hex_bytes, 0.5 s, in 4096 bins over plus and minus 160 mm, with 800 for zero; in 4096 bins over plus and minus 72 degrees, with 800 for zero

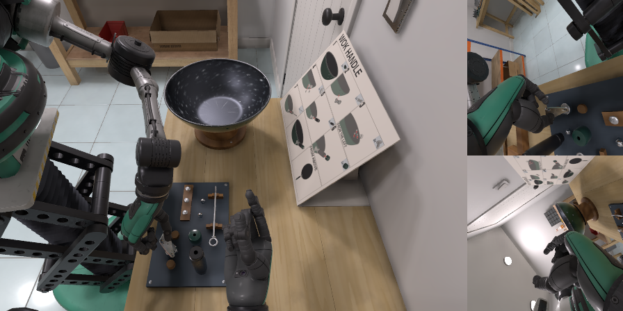R 14 365 190, -23 -81 54, 25 49 84, 31, tips 15 15 124, 16 79 125, 6 44 74, -10 41 66, -21 39 59. L -164 572 224, 33 92 -21, 87 -21 45, 9, tips 15 -30 124, 15 -64 125, 6 -44 74, -10 -40 66, -21 -39 59. Base. Camera 646, -1 78 62, 100 1 0

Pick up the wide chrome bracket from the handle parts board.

800800800800800800ADF800800800800800800800800800800800800800800800800800800800800800FFF8027987FE8048727FF800800800800800800800800800800800800
